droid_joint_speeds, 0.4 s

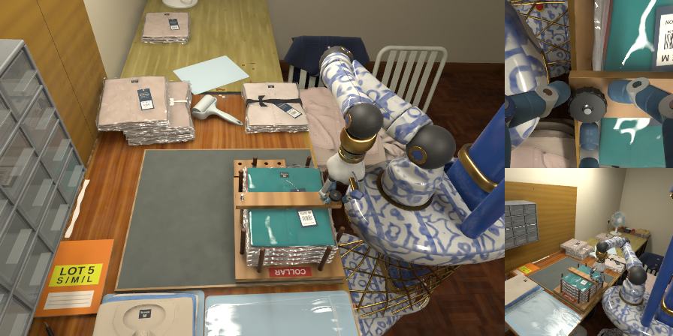R joints 61 80 118 144 119 -97 -60, 294 45 164, 0 0 -100, 84 -55 0, 38, tips 0 -26 146, 24 13 147, -23 14 147. Torso joints 500. Base. Camera 609 549 856, -12 -66 -74, -99 11 5

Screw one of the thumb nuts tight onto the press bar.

[0.01, -0.01, -0.01, 0.00, 0.00, 0.01, 0.04, 0.81, 0.000, 0.013, 0.000, -0.009, -0.005, 0.000, 0.009, -0.008, 0.000, 0.000, 0.000, 0.000, 0.000]
